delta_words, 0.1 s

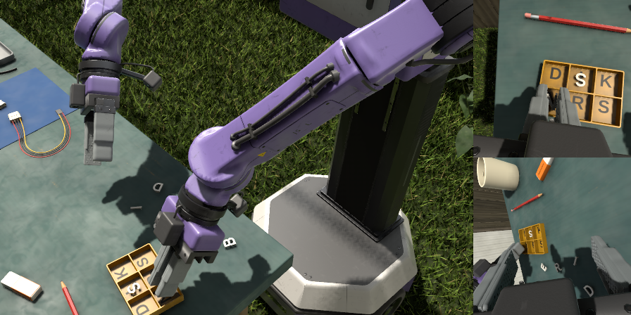R -230 592 588, -2 64 -77, -41 70 59, 94. L -110 659 393, -42 81 -40, -55 12 83, 14. Camera 698, 0 71 70, 100 0 0

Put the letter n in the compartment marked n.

R up 1 tipaway 0 open 1 L right 1 down 1 close 7
